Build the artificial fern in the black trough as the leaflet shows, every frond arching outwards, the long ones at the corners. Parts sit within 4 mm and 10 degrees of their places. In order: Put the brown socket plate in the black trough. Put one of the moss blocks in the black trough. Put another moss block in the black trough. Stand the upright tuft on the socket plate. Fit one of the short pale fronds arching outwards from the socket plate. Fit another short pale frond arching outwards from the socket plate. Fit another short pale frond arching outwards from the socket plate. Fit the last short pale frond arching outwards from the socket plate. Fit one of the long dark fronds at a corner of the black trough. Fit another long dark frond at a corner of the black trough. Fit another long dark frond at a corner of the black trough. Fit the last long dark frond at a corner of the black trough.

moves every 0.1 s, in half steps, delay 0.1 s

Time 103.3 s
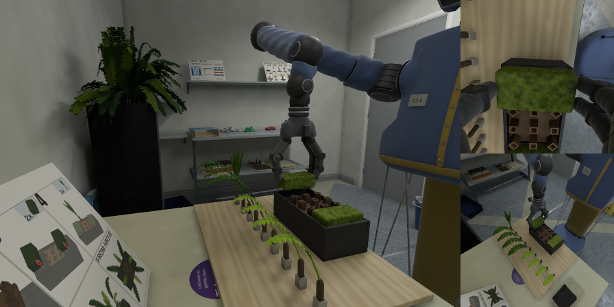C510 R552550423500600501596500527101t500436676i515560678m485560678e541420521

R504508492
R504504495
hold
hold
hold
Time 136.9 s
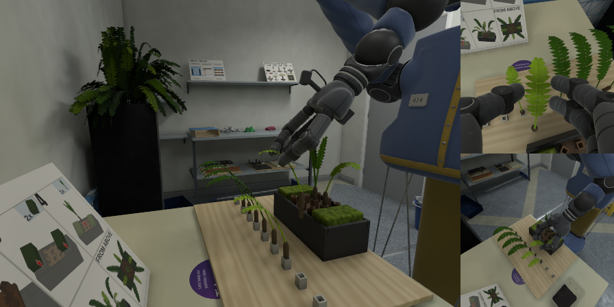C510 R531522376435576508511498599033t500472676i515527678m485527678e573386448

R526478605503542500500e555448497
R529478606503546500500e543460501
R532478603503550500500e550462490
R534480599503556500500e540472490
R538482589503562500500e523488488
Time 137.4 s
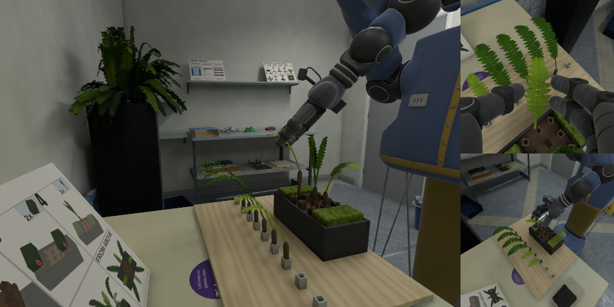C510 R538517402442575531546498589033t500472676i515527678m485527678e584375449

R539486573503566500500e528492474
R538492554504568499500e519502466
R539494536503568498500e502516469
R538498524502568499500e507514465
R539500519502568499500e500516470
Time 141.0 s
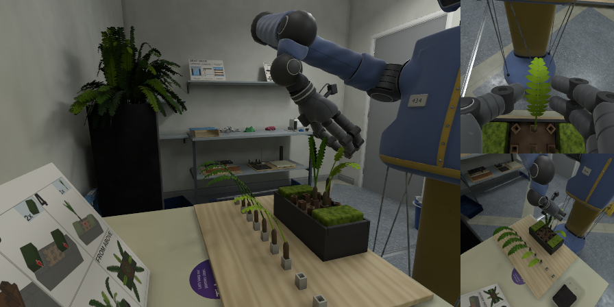C510 R578526406564575514525497403033t500472676i515527678m485527678e540419500

R502508499
R502508499
R503508498
R503508498
R503508498
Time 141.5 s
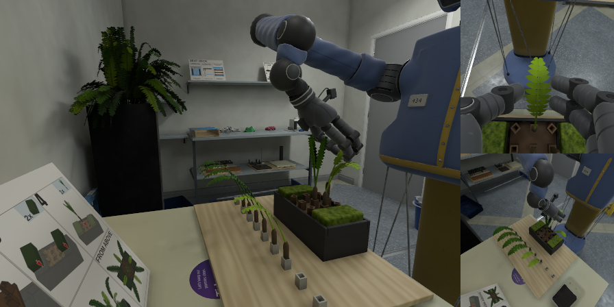C510 R578529406565575514525497403033t500472676i515527678m485527678e539421499

R502508499
hold
R503500500
hold
R503498498
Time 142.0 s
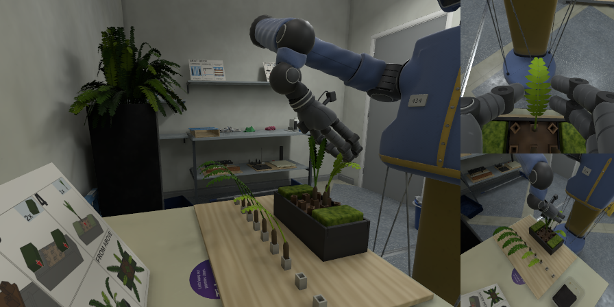C510 R578530406565575514525497403033t500472676i515527678m485527678e539422499

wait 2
Rt500505499i500495499m500497500
Rt500501500i500499500m500499500
Rt500499500i500501500m500501500
Rt500498500i500502500m500503500
Rt500497500i500504500m500504500
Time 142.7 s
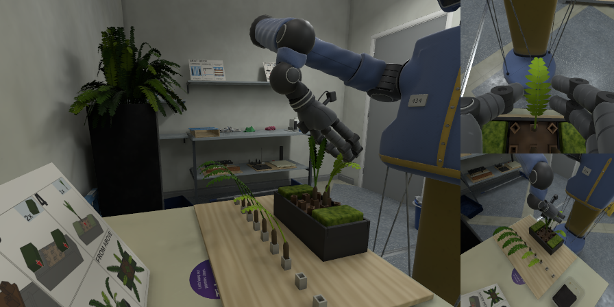C510 R578530406564575514525497403036t500470676i515528678m485528678e539422499

Rt500495500i500506500m500505500
Rt500495500i500506500m500505500
Rt500496500
hold
hold
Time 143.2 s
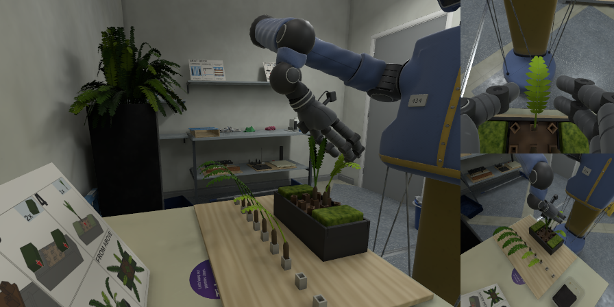C510 R578530406564575514525497403049t500464677i515535678m485535678e539422499

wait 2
R503482500e507484500
R502460499i500499500e512470503
R503432498498498501500t500503499i500497499m500497499e520454503
R500416500498494501500t500502500i500498500m500498500e530436490
R490428503500476503500t500503500i500498500m500498500
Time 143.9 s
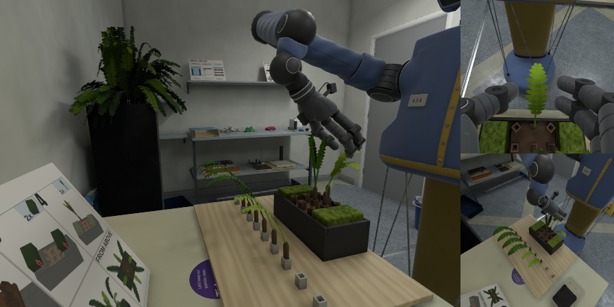C510 R578520406564576514526497403046t500465676i515534678m485534678e543412500

R480452503500456503500t500499500i500500501m500501500
R474468499500448503500t500500501i500499500m500500501
R474474502500446503500m500500501
R472478506498444504500i500500499m500499500
R469480505498442504500
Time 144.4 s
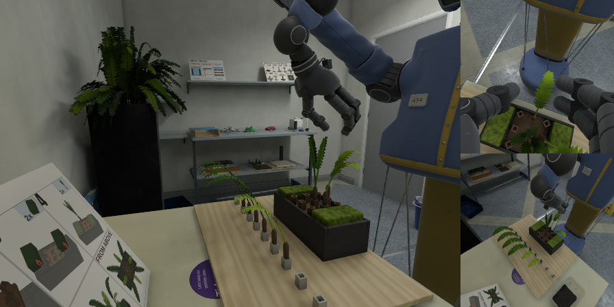C510 R571510408552577536561495421045t500466677i515533678m485533679e565385470

R468482501498438504500t500500499
R462484493496432505500
R454486485496424505500e608466387
R447490479496418505500e594478405
R445496473495416504500e560490440
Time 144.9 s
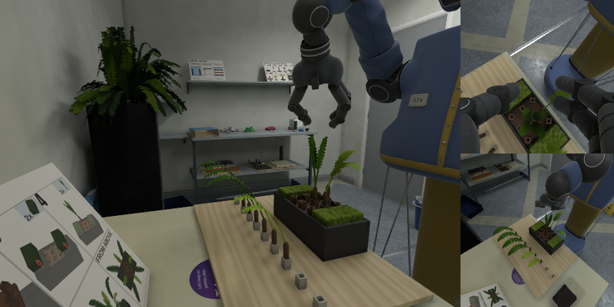C510 R559506407522580555595494470045t500466676i515533678m485533678e592372441

R445498466494416502500e521502475
R447498459494416499500e507500492
R450498452494416499500e507494500
R454498445494416499500e495494514
R460502440494416499500e482500523
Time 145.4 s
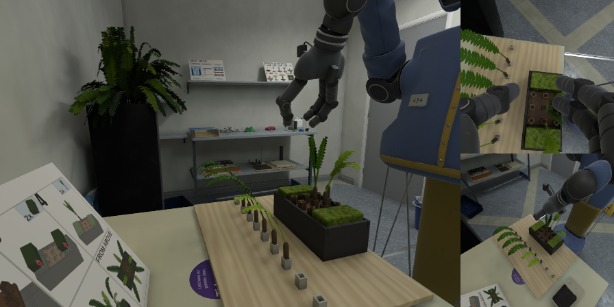C510 R545506398485583553593493537045t500466676i515533678m485533678e597371438

R464512435494418499500e464508532
R472526431495418496500e440524540
R479544428496416495500e433530540
R489558428496418495500
R499570428496422495500
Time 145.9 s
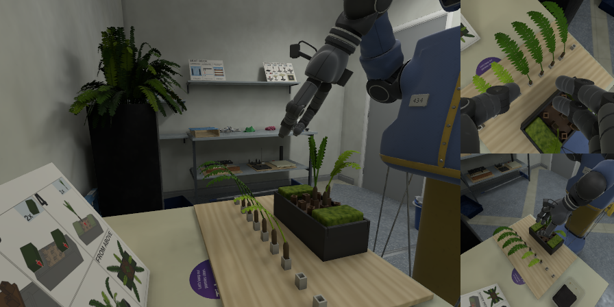C510 R534513379456586524535492593045t500466676i515533678m485533678e585375447

R503578433496428495500
R503584440496436495500
R497588452496448498500e452548496
R492592466496464498500e454556485
R492586479497480500500e448566486
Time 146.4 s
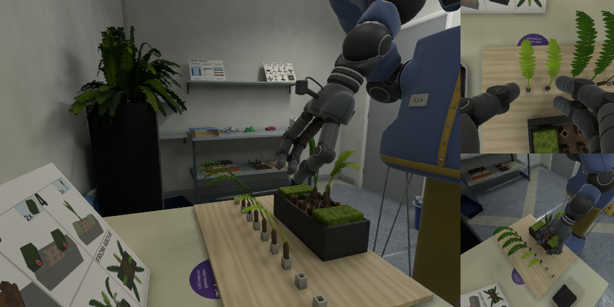C510 R533532364453588498483493598045t500466676i515533678m485533678e576383446

R492572489e439574498
R494552495e442566508
R496530498e456550511
R502512499e472530509
R503502500500500500500
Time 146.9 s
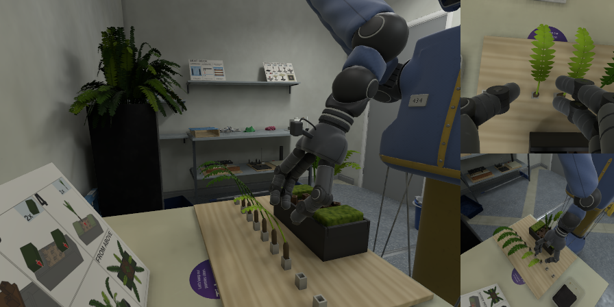C510 R531549361454589493474494596045t500466676i515533678m485533678e564398446

hold
hold
R498510497e486522501
R492520496e472538503
R488526497501498502500e464552505
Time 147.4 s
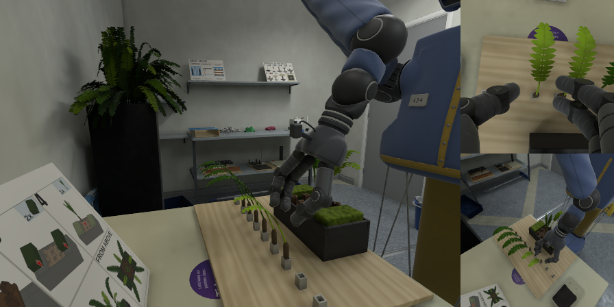C510 R531550361454589493474494596045t500466676i515533678m485533678e562401446

R485522496e473542500
R486506495499500508500e491520492
R487484492496500515500e504502489
R488476491496500518500e498508497
R484476492496500518500e485522504
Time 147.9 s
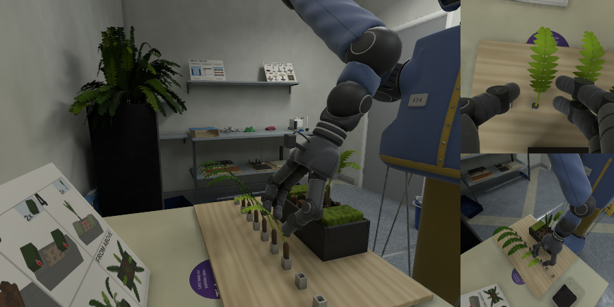C510 R526553360450586493474493596045t500466676i515533678m485533678e558407446

R480480493496500518500e489518498
R480484493495500516500t500503500i500497500m500496500
R487492492497500512500t500504500i500496500m500495500
R492498496t500504500m500495500
R496500498500500503500t500504500i500496500
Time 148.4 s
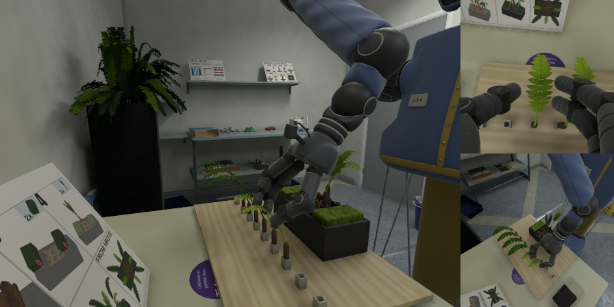C510 R520549358438578489475493596039t500469676i515530678m485529678e557409445

Rt500501500i500500501m500499500
R502498499t500503499i500498500m500497499
Rt500506499i500496499m500495499
Rt500506498i500495498m500494498
Rt500507499i500495499m500493499
Rt500507498
hold
Ri500495499
hold
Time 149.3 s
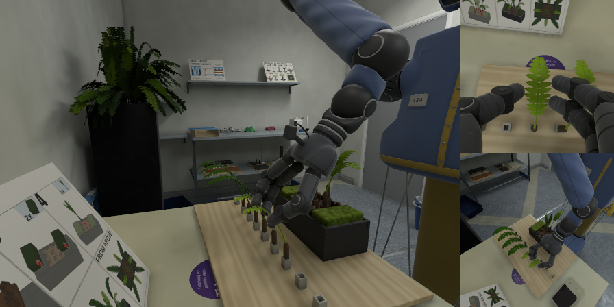C510 R520549358438577489475493597033t500472676i515528678m485527678e557410445

hold
R504494502498500501500
R506486505495500504500
R504470505
R503456500
R503442500499500498500
R504432505
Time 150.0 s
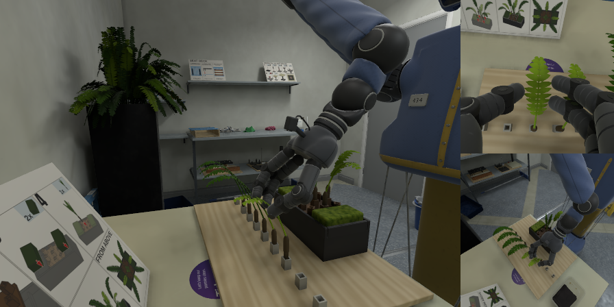C510 R520542358436576487475495597033t500472676i515528678m485527678e558404450

R509428526498508497500e515456536
R517428547496520498500e522450533
R528442571497532500500
R535460588501540502500
R537472594502544503500e530466493
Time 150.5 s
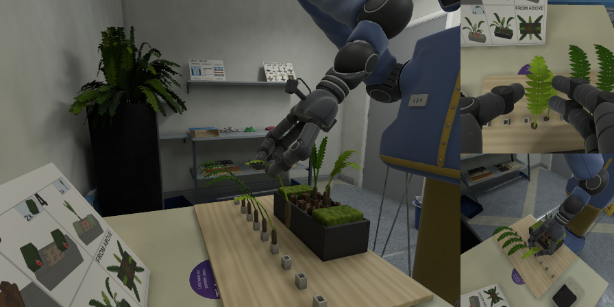C510 R524526371436577495491498600033t500472676i515528678m485527678e564392457

R537474594502544503500e555448480
R539474596503546500500e576432468
R541472596503550500500e575438470
R543474592503556500500e571450468
R542478591503560500500e561464468
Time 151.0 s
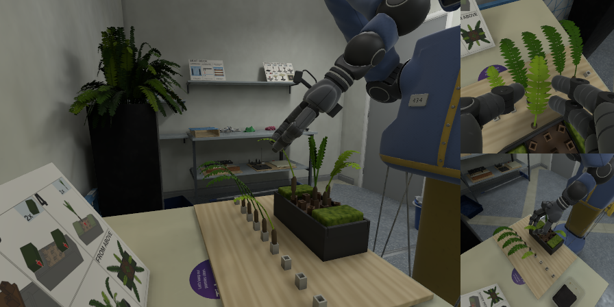C510 R533519395437575519527499596033t500472676i515528678m485527678e577378454

R541482579503564500500e542482469
R542486566503566500500e540488463
R540492550503566498500e526500461
R539494536503566498500e499514471
R534500529502562499500e489522476
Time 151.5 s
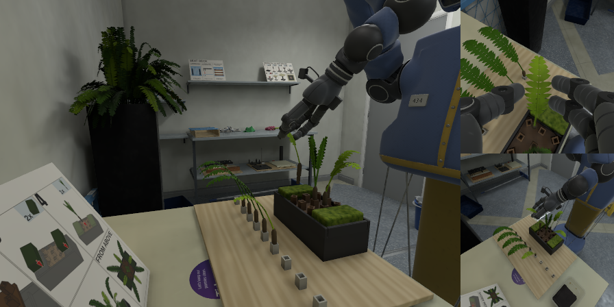C510 R545515416460575552578498562033t500472676i515528678m485527678e589372446

R529506523502554499500e505514469
R525516514502542499500e499516471
R521522505500530500500e481526481
R514528499500516500500e473530487
R506526495499506498500e479524488
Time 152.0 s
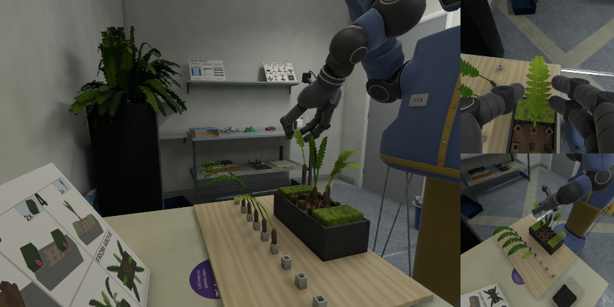C510 R552519421483575564596498528033t500472676i515528678m485527678e587377442

R505518494
R505508496
hold
hold
R502498499i500496499m500493497
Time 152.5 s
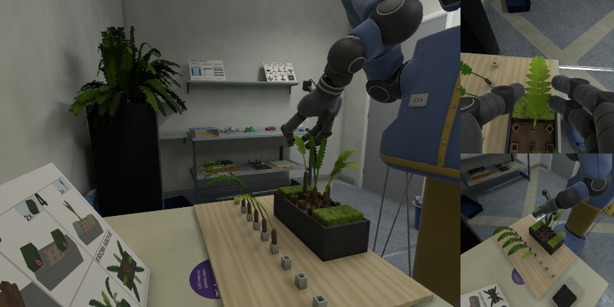C510 R553523420484575564596498527033t500472676i515528678m485527678e585378441

hold
hold
R502500499498502497500
R502502499495502496500
R500506500495502496500
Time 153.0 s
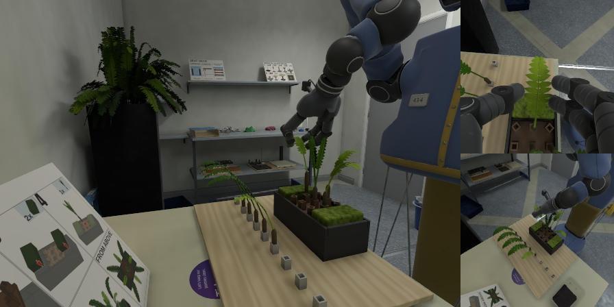C510 R553523420486576563597496526033t500472676i515528678m485527678e585379441

R501508502
R502508499
R503508498
R505508496
R503508498
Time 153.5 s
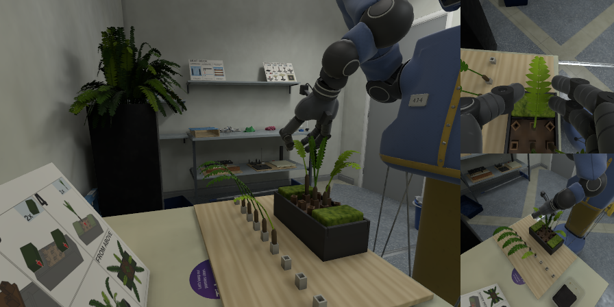C510 R552526420487578562597496525033t500472676i515528678m485527678e581380443

R503508498
R502508499
R503508498
R503508498
R504508499
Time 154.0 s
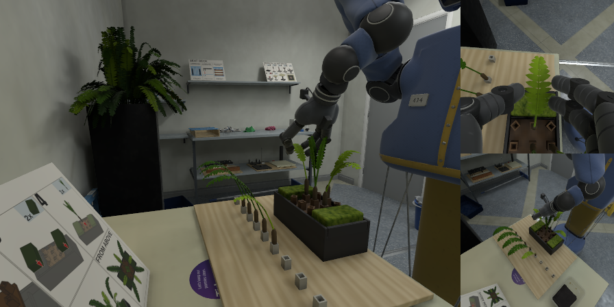C510 R552529420487578562597496525033t500472676i515528678m485527678e580382442

R504508499
R503508498
R503506498
R502504499
hold
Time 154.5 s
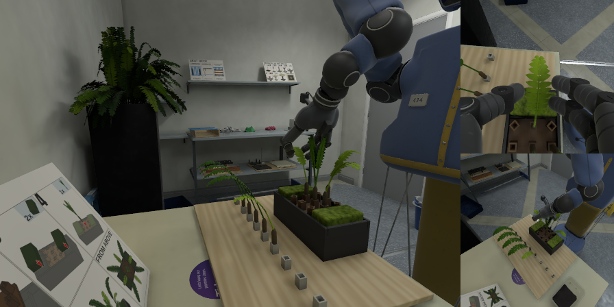C510 R553531420487578562597496525033t500472676i515528678m485526677e579384442

R503496498
R503496498
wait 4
Rt500504499i500497499m500496499
Rt500501500i500499500m500499500
Rt500499500i500501500m500501500
Rt500498500i500503500m500502500
Rt500497500i500504500m500504500
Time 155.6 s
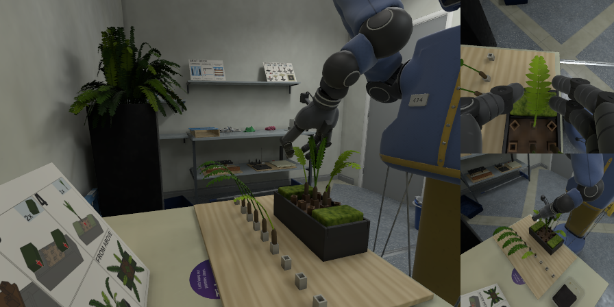C510 R553531419487578562597496525036t500470676i515529678m485528678e579384442

Rt500495500i500505500m500506500
Rt500495500i500505500m500506500
Rt500496500i500503500
hold
hold
hold
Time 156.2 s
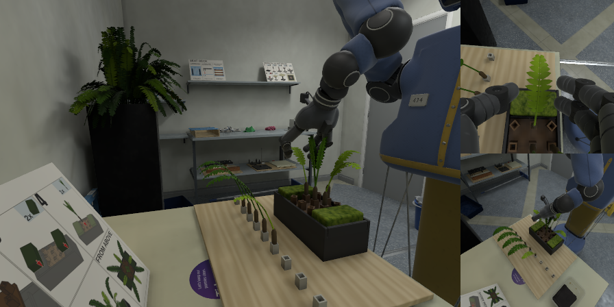C510 R553531419487578562597496526049t500464676i515535678m485535678e579384442

hold
R503482500
R502460499
R502432496
R500418493500494500500t500496500i500505500m500505500
R486428478499478498500t500488500i500512500m500512500e549456506
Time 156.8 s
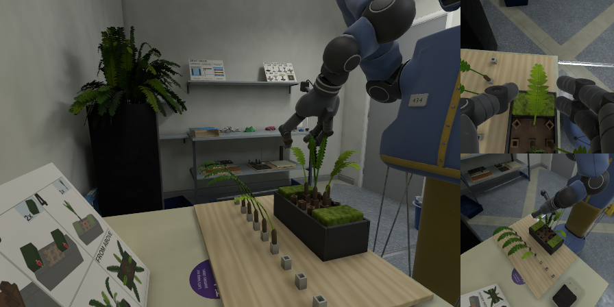C510 R552519419486578561596496527051t500463676i515536678m485536678e585376446

R472448459498460497500e549464496
R462462441496444495500i500508500e542470496
R454470432494434495500t500497500e532472506
R452482426492426493500e491490532
R454494422492422493500m500501500e465504543
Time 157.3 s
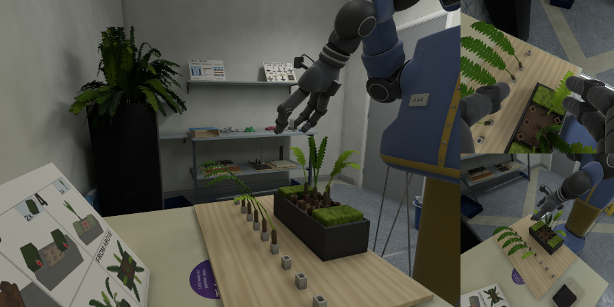C510 R542510406465581547575493566073t500452676i515547678m485546678e594368446

R462518421494420492500e463510537
R472538419494420492500e467514527
R483558420497422492500e459524518
R491570424497428492500e450534512
R493578433497436492500e444542509
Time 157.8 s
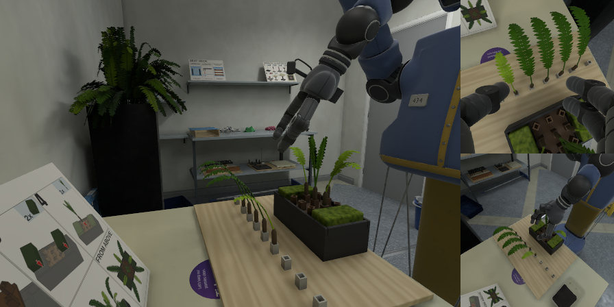C510 R533519384451586514513491599073t500451676i515547678m485547678e587371452

R492582442495444494500e441550504
R489588456496460495500e439558495
R489590471498474497500e440564487
R490580483496486498500e436570495
R492562493e434570509
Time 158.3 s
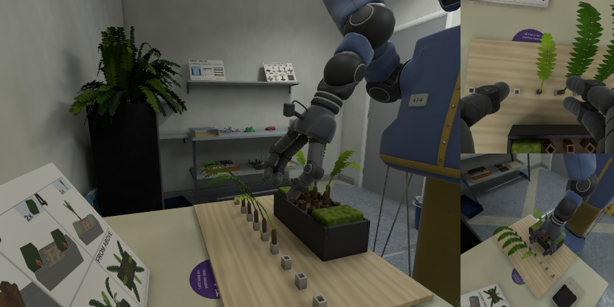C510 R529542371454589495475492596073t500451676i515547678m485547678e574384450

R494538499e445560513
R497518500e462542513
R502504499e479524508
hold
hold
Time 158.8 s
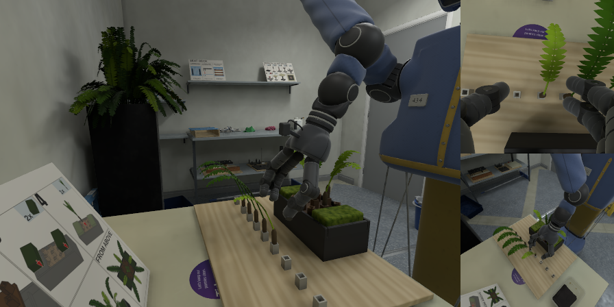C510 R528549371454589493474494596073t500451676i515547678m485547678e563395453

hold
R496510498e484522499
R490520497503500500500e471538501
R488526497e460554507
R489524496501500502500e455560513
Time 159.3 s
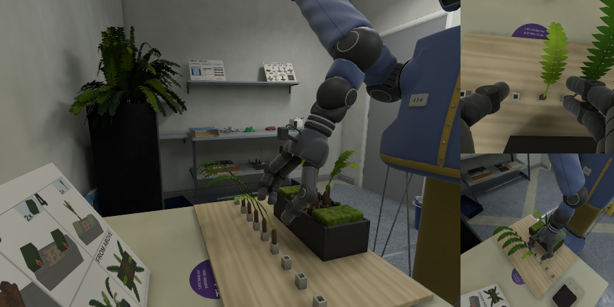C510 R526552371454589494474493596073t500451676i515547678m485547678e560399453

R486508495499500508500e464550512
R487488492496500515500e486524501
R487476490496500518500
R486474488494500519500
R482478489494500519500
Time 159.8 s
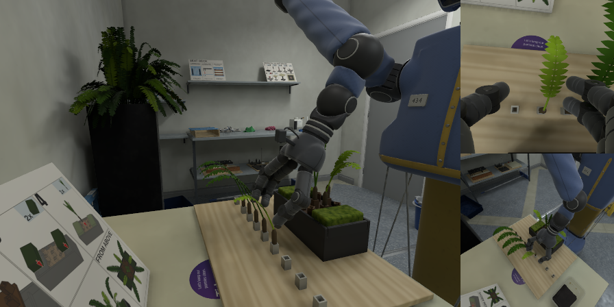C510 R522552369446584492474493596073t500451676i515547678m485547678e554407454

R480486490495500516500
R484494492498500511500
R491498494499500506500
R498500497500500503500
hold
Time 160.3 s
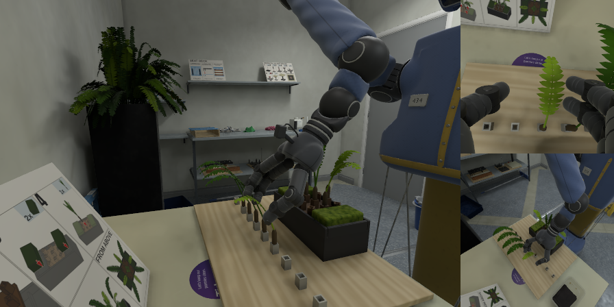C510 R517549367438578490475493597073t500451676i515547678m485547678e556406451

hold
R502498499t500504500i500496500m500496500
Rt500505500i500495500m500495500
Rt500505500i500495500m500495500
Rt500505500i500501500m500495500
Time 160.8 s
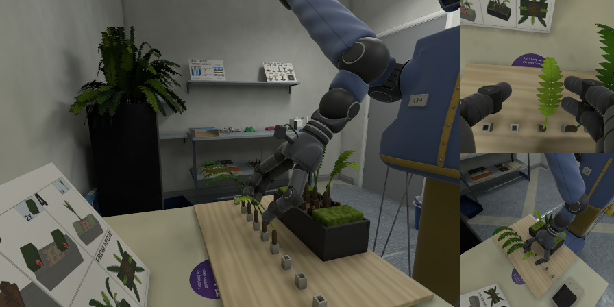C510 R517549367437577490475492597066t500456676i515544678m485544678e556406451

Rt500505500m500501500
Rt500505500m500501500
Rt500505500
Rt500505500
Rt500505500
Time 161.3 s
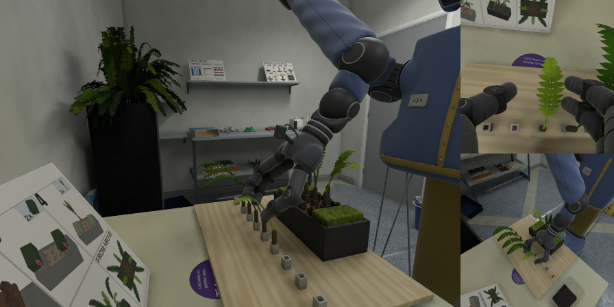C510 R517549367437577490475493597059t500463677i515545678m485544678e556406451

Rt500505500
Rt500505500
Rt500505500
Rt500505500
Rt500505500
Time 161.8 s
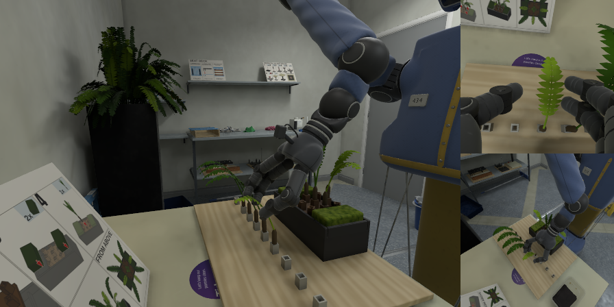C510 R517549367437577490475493597052t500471677i515545678m485544678e556406451

Rt500505500
Rt500505500
Rt500505500
Rt500505500
Rt500505500
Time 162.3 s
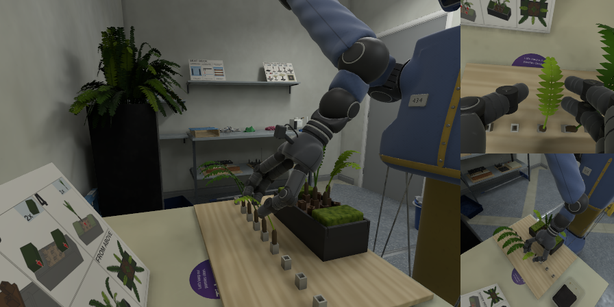C510 R517549367437577490475493597044t500479677i515545678m485544678e556406451

Rt500505500
Rt500505500
Rt500505500
Rt500505500
Rt500505500
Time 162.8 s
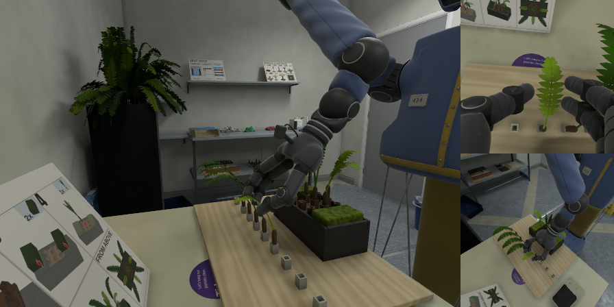C510 R517549367437577490475493597036t500486677i515545678m485544678e556406451

Rt500505500
Rt500502499i500497500m500497500
Rt500504497i500494499m500494499
Rt500506496i500492499m500492499
Rm500493499
hold
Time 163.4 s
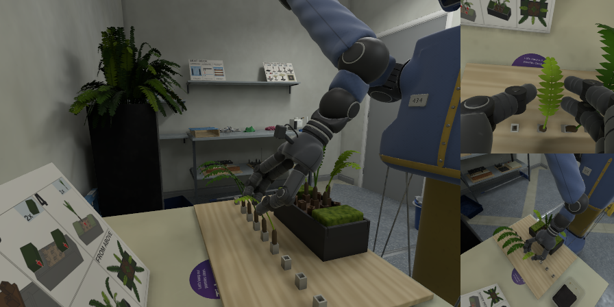C510 R517550367437577490475493597033t500488676i515544678m485543678e556406451

hold
Rt500506498
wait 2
R504494502497500502500
R505488504
R505474504497500502500
R504460502
R501450502499500498500
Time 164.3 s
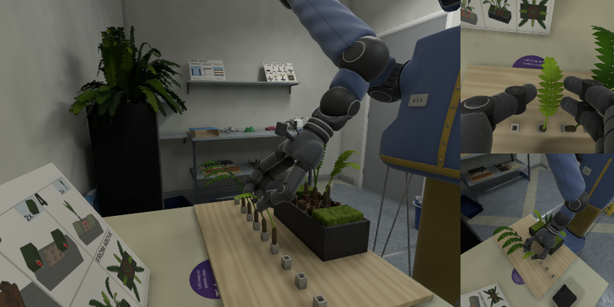C510 R518546368436576488475495597033t500488676i515544678m485543678e557403453

R502442503e510466530
R508430511499502498500e515456536
R520420520496502498500e518448549
R539424539
R555438554498500501500
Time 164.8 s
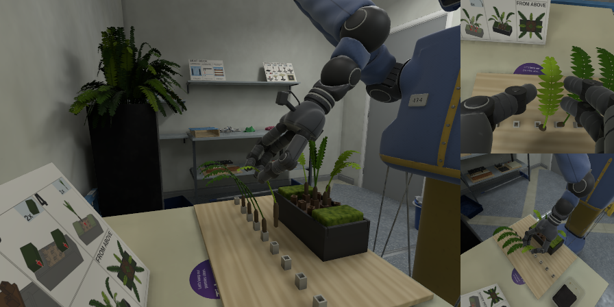C510 R519531370437577487476497597033t500488676i515544678m485543678e561393462

R565450561498500504500
R568462562e528458534
R561486552501500502500e521472519
R548508542
R532520526
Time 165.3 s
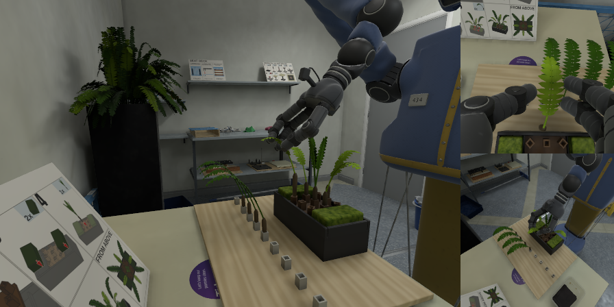C510 R535519386435575485475498597033t500488676i515544678m485543678e568380473

R521516515
R513510508
R508504504
R506500501502500499500
hold
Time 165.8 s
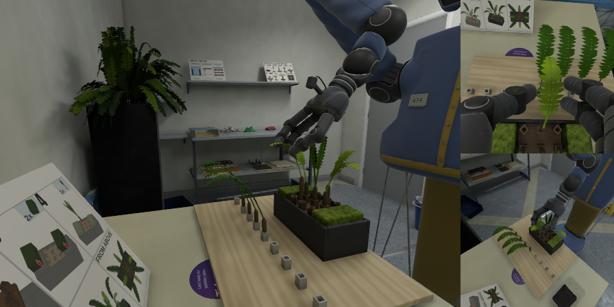C510 R540523390436575486476498597033t500488676i515544678m485543678e568381472

hold
hold
R502500499
R500502497502500499500
R500506497502500496500
R499508498502502496500
